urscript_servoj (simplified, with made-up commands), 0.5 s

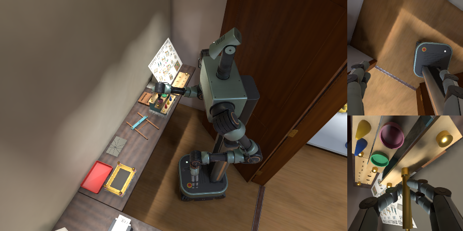R joints -6 3 113 -38 -98 -16, 398 -397 189, 9 -64 -77, 99 14 0, 3, tips 0 -11 146, 12 11 145, -12 8 145. L joints -42 8 126 1 -83 97, 186 282 73, 0 9 -100, 3 -100 -9, 126, tips 0 75 145, 12 -74 147, -12 -74 147. Torso joints 929. Base. Camera 370 817 1513, -5 -58 -81, -100 7 1
right: servoj([-0.1088, 0.0440, 1.9718, -0.6549, -1.7118, -0.2800])
right: rq_move(249)
right: set_thumb([0.000, -0.011, 0.146])
right: set_index([0.012, 0.011, 0.145])
right: set_middle([-0.012, 0.008, 0.145])
left: servoj([-0.7417, 0.1416, 2.1946, 0.0126, -1.4567, 1.6918])
left: rq_move(0)
left: set_thumb([0.000, 0.075, 0.145])
left: set_index([0.012, -0.074, 0.147])
left: set_middle([-0.012, -0.074, 0.147])
set_torso([0.929])
set_base([0.000, 0.000, 0.0000])

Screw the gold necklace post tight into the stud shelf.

right: servoj([-0.1071, 0.0401, 1.9664, -0.6650, -1.7115, -0.2772])
right: rq_move(220)
right: set_thumb([0.000, -0.021, 0.145])
right: set_index([0.012, 0.022, 0.145])
right: set_middle([-0.012, 0.019, 0.146])
set_base([0.000, 0.000, 0.0001])
